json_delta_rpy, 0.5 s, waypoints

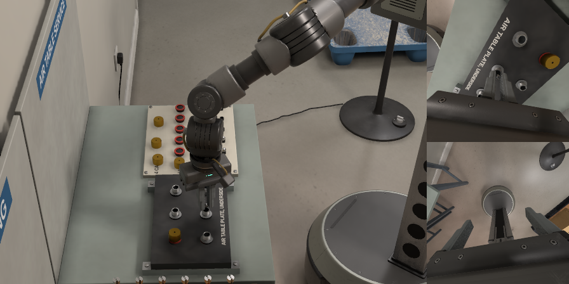R 310 -65 1236, 0 0 -100, 0 -100 0, 110. L 188 822 932, 0 0 -100, 52 85 0, 11. Camera -546 1775 2088, 47 -62 -63, -80 -60 1

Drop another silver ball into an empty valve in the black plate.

{"right": {"position": {"x": -0.1, "y": -0.2, "z": 0.0}}, "left": {"position": {"x": -0.4, "y": 0.1, "z": -8.6}, "rotation": {"roll": 0.0, "pitch": -0.3, "yaw": -0.5}, "grip": 0.08}}
